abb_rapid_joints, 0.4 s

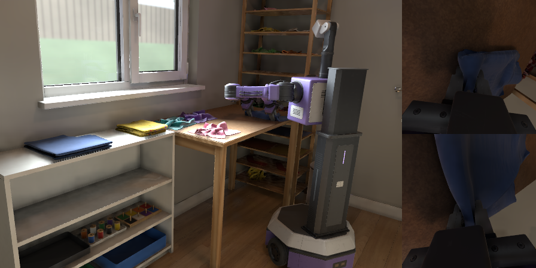R joints 96 -9 76 85 -46 -139 115, 426 47 803, 30 -53 -79, 40 -69 61, 23. L joints 84 50 88 95 -67 -56 85, 591 126 803, 30 -53 -79, 39 -69 61, 22. Torso joints 612. Base. Camera -1401 1332 1243, 89 -37 -25, -37 -93 3
T_ROB_R: MoveAbsJ [95.6,-9.2,75.7,84.9,-46.4,-139.5,115.4], vmax, fine, tool0;
T_ROB_R: g_MoveTo 22.7;
T_ROB_L: MoveAbsJ [84.3,50.2,87.7,95.4,-67.2,-56.1,84.8], vmax, fine, tool0;
T_ROB_L: g_MoveTo 22.4;
Set_torso [612.2];
Set_base [0.0,0.0,0.0];

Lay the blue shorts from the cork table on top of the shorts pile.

T_ROB_R: MoveAbsJ [96.6,-10.3,74.1,84.4,-44.9,-141.3,116.8], vmax, fine, tool0;
T_ROB_R: g_MoveTo 14.7;
T_ROB_L: MoveAbsJ [82.4,50.8,89.6,95.5,-67.3,-53.7,82.6], vmax, fine, tool0;
T_ROB_L: g_MoveTo 14.4;
Set_torso [610.9];
Set_base [0.2,0.0,0.0];
